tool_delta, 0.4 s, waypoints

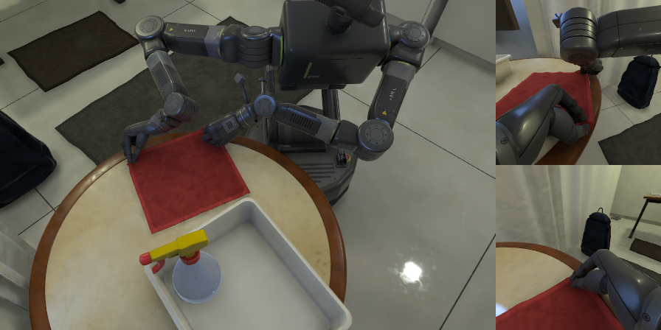R -337 891 643, -30 81 -50, -91 -9 40, 0, tips 14 42 126, 24 49 125, 8 56 127, -10 40 66, -21 39 59. L -128 892 737, -54 78 31, 68 19 71, 5, tips 18 -22 124, 21 -40 122, 5 -44 122, -9 -40 58, -21 -40 53. Camera 1581, 0 82 57, 100 0 0

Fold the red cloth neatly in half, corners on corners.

R498498504501499500500t502520493i497491496m498488494r500500496l501501496 L494497501500499499495t498483496i500500500m501504499r499499498l500498498
